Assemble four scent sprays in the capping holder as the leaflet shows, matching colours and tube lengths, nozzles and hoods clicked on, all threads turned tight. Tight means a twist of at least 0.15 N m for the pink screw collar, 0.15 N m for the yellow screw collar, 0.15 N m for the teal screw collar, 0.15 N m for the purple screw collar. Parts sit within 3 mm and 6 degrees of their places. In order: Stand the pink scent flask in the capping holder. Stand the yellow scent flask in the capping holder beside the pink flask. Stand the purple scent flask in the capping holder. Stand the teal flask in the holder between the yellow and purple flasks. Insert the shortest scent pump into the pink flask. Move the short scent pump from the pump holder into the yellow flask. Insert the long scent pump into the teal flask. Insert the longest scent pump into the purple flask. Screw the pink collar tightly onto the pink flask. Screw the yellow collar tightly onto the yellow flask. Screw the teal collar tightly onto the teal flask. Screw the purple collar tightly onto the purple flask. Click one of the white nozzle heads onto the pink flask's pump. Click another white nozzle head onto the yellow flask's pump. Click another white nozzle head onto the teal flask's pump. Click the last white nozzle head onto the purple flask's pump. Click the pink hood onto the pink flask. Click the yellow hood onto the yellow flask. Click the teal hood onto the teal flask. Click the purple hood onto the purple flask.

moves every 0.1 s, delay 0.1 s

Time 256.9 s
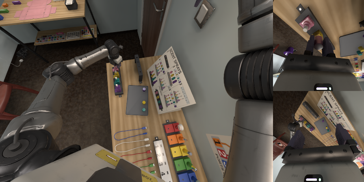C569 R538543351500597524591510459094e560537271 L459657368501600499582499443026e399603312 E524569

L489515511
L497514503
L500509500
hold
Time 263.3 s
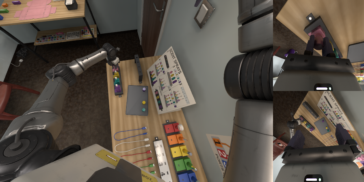C569 R538543351500597524591510459094e560537271 L453669374501600501582500443026e401606311 E524569

hold
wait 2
L500500499500500500510
hold
hold
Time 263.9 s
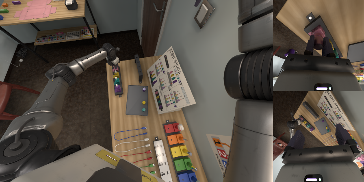C569 R538543351500597524591510459094e560537271 L453669373501600501582500443026e401606311 E524569

hold
hold
hold
hold
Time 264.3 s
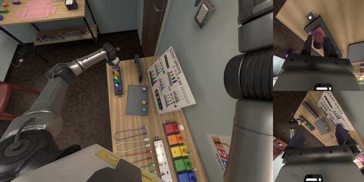C569 R538543351500597524591510459094e560537271 L453669373501600501582500443036e401606311 E524569

hold
L500492500
L501481500500500500505
L503468496
L508463489
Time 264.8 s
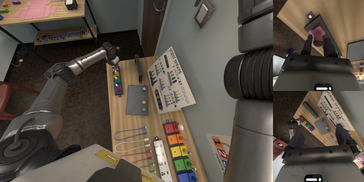C569 R538543351500597524591510459094e560537271 L453665373501600501582500443036e400605312 E524569

L519475476
L529491464499500501500
L534504456
L535508455e505509498
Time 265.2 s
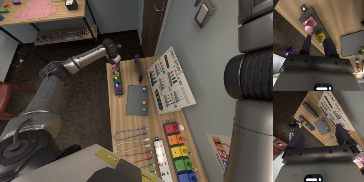C569 R538543351500597524591510459094e560537271 L460655364500600501582500443041e397603311 E524569

L534510457
L534509458
L535509457
L534509456
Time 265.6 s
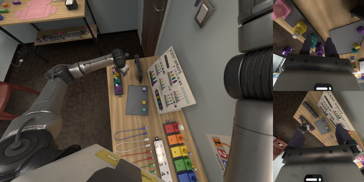C569 R538543351500597524591510459094e560537271 L472658348500600501582501443041e401608311 E524569

L534509456
L534509457
L534509457
L534509457e526515497
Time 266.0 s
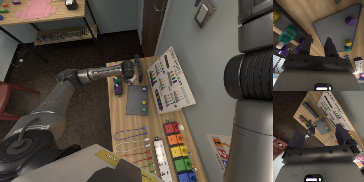C569 R538543351500597524591510459094e560537271 L488662328500600501582501443041e409615309 E524569

L534509457e529515497
L534509457
L534510457
L532511459
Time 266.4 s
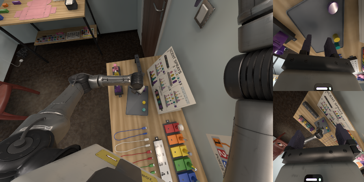C569 R538543351500597524591510459094e560537271 L502666310500600500582500443041e420621308 E524569

L527517465
L520522474
L510521486
L503515496
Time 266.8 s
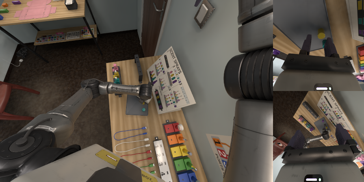C569 R538543351500597524591510459094e560537271 L513672296500600500582501443041e432629303 E524569

L500509501
hold
hold
hold
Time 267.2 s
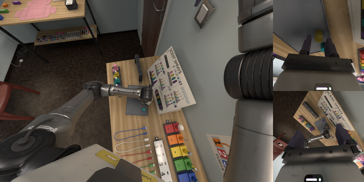C569 R538543351500597524591510459094e560537271 L514677294500600500582500443041e433631301 E524569

hold
L500508500
L500517500
L500520499
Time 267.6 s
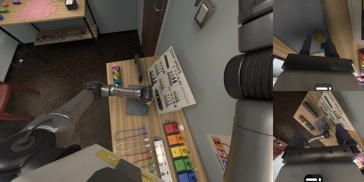C569 R538543351500597524591510459094e560537271 L514678294500600500582500443041e433631301 E524569

L500515499
L500508500
L500503500
hold
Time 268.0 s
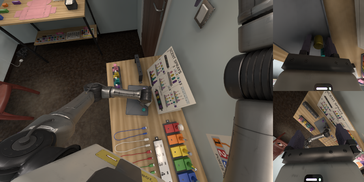C569 R538543351500597524591510459094e560537271 L514684294500600500582500443041e433633299 E524569

L500500500500500500460
hold
hold
hold
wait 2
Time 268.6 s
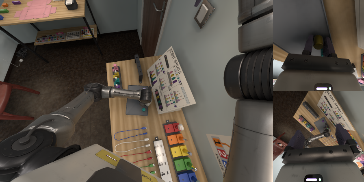C569 R538543351500597524591510459094e560537271 L514684294500600500582500443028e433633299 E524569

hold
hold
L500490500
L499479501
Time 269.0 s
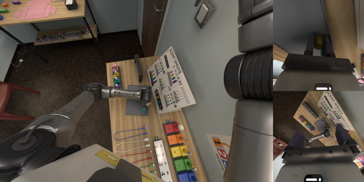C569 R538543351500597524591510459094e560537271 L514684294500600500582500443026e433633299 E524569

L491468510e491485513
L482464520e482480517
L471468531e471478516
L464477537e465479513
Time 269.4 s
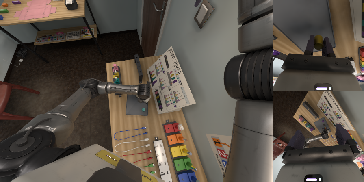C569 R538543351500597524591510459094e560537271 L509671299500600500582500443026e429628304 E524569

L461483540
L461485541
L461486541
L460486542
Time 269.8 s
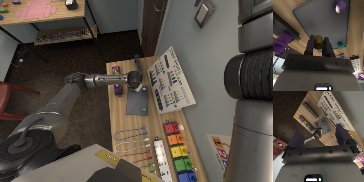C569 R538543351500597524591510459094e560537271 L494664316500600500582500443026e414619308 E524569

L460486542
L461486541
L461486541
L461486541
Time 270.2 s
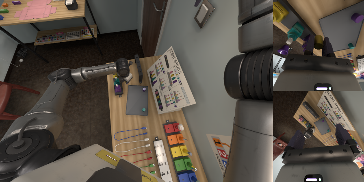C569 R538543351500597524591510459094e560537271 L477658333500600500582500443026e401611309 E524569

L460487542
L462489541
L466497536e488486500
L474505528
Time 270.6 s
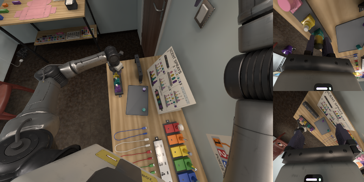C569 R538543351500597524591510459094e560537271 L461653351500600500582500443026e392604308 E524569

L484512516
L495514505
L500511500
hold
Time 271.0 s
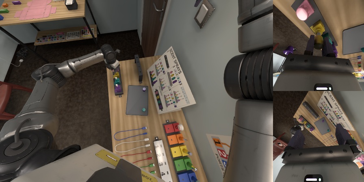C569 R538543351500597524591510459094e560537271 L456658356500600500582500443026e390602308 E524569

hold
L500500500
hold
hold
L500503500497500502500
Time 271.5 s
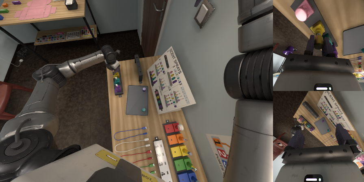C569 R538543351500597524591510459094e560537271 L456658356500600500582500443026e390603308 E524569

L500505500494500504500
L502507501492500505500
L501508501492500506500
L501509501494500505500
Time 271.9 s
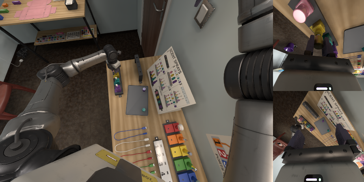C569 R538543351500597524591510459094e560537271 L456660357495600493582500443026e394604310 E524569

L500508501497500503500
L500505501
L500503500499500500500
L500503500
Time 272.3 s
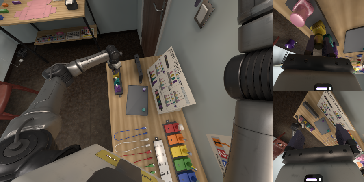C569 R538543351500597524591510459094e560537271 L456663357490599487582501443026e398605311 E524569

L500503500501500499500
L499502499507500495500
L499501498512500492500
L498500498509500494500
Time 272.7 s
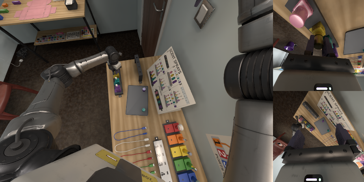C569 R538543351500597524591510459094e560537271 L456664357495600493582500443026e397606310 E524569

hold
hold
hold
L499504499501500499500
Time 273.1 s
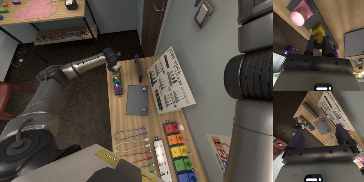C569 R538543351500597524591510459094e560537271 L456664356499600498582500443026e392606308 E524569

L499507499
L500509499501500499500
L500510500
hold
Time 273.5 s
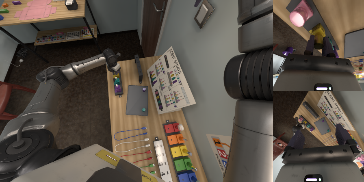C569 R538543351500597524591510459094e560537271 L456666356500600500582500443026e392606307 E524569

hold
L499504498
L499499498
L499498498
hold
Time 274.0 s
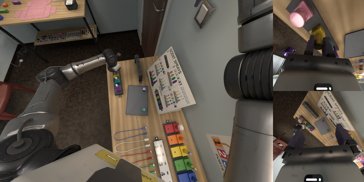C569 R538543351500597524591510459094e560537271 L456666356500600500582500443026e392606307 E524569

hold
hold
L500500500
L500500500500500500510
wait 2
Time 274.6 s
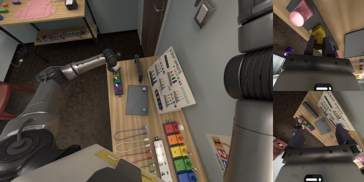C569 R538543351500597524591510459094e560537271 L456665356500600500582500443026e392606307 E524569

L500500500
hold
hold
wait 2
L500490500
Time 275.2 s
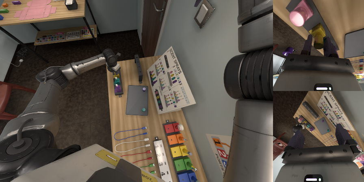C569 R538543351500597524591510459094e560537271 L456665356500600500582500443036e392606307 E524569

L501479499500500500505
L505468493
L512466484
L522478471e501495503
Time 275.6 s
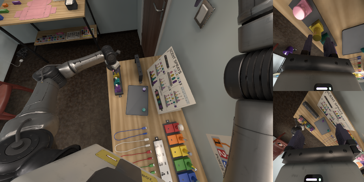C569 R538543351500597524591510459094e560537271 L457656354500600500582500443036e390604308 E524569

L531496460e507504502
L535508454
L536512453
L535512454
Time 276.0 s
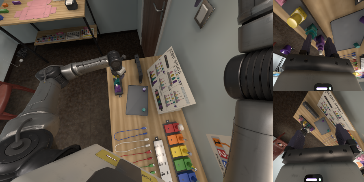C569 R538543351500597524591510459094e560537271 L469654338500600500582500443041e392605308 E524569

L535512454
L535512454
L536512454
L535512454
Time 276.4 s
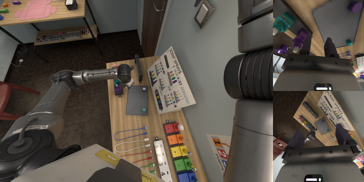C569 R538543351500597524591510459094e560537271 L484659319500600500582500443041e401613308 E524569

L535511454e534520498
L535512454
L535512455
L535512454
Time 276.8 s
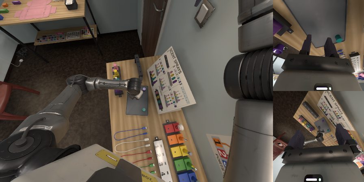C569 R538543351500597524591510459094e560537271 L498664300500600500582500443041e415621307 E524569

L534514455
L529519462
L522523471
L512522484
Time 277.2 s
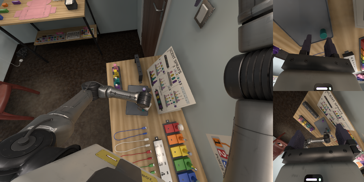C569 R538543351500597524591510459094e560537271 L511671283500600500582500443041e430631301 E524569

L504517494
L500510500
hold
hold
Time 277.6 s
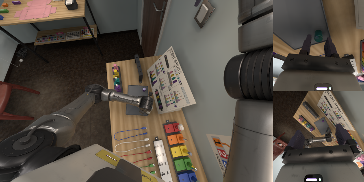C569 R538543351500597524591510459094e560537271 L513677280500600500582500443041e434634298 E524569

L500500500
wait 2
L500508500
L500516500
L499519499
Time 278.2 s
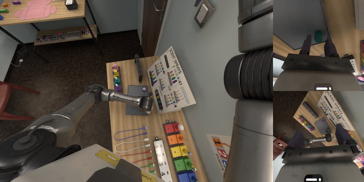C569 R538543351500597524591510459094e560537271 L513678280500600500582500443041e433635297 E524569

L500516499e500501498
L500509500
hold
hold
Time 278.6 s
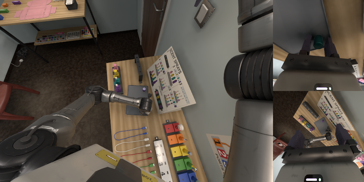C569 R538543351500597524591510459094e560537271 L513684280500600500582500443041e433636296 E524569

L500500500500500501460
L500500500
L500500500500500500500
hold
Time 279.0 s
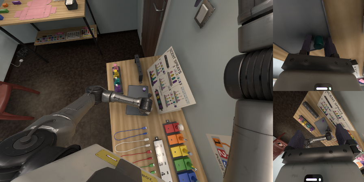C569 R538543351500597524591510459094e560537271 L513684280499600500582501443041e434636296 E524569

hold
hold
hold
hold
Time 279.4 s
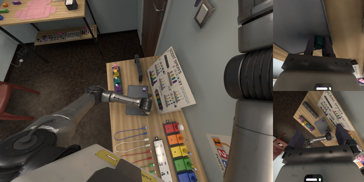C569 R538543351500597524591510459094e560537271 L513684280500600500582500443026e433636296 E524569

hold
hold
L500490500
L498480502
L488472514
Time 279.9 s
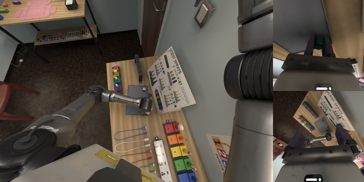C569 R538543351500597524591510459094e560537271 L513682280500600500582500443026e433636296 E524569

L476470527
L467471536
L464474538
L464477538
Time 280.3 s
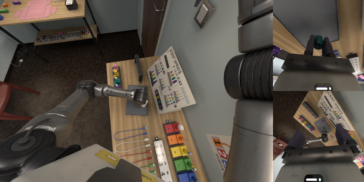C569 R538543351500597524591510459094e560537271 L503670291500600500582500443026e424629302 E524569

L464477538
L464477539
L464477540e464471508
L464478540
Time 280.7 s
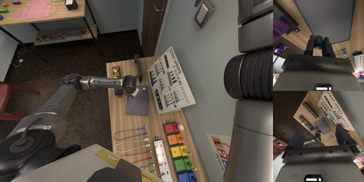C569 R538543351500597524591510459094e560537271 L488660307500600500582500443026e408619306 E524569

L464477540
L464477539
L464477539
L463480540
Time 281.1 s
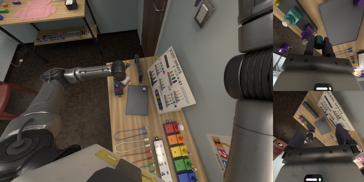C569 R538543351500597524591510459094e560537271 L473651323500600500582500443026e395608308 E524569

L464484538
L472502530
L481519520
L492525509
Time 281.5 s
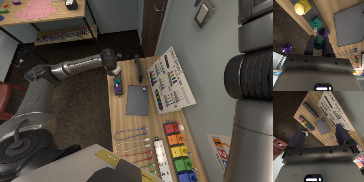C569 R538543351500597524591510459094e560537271 L461646337500600500582500443026e386600306 E524569

L498519502
L500510500
L500504500
hold
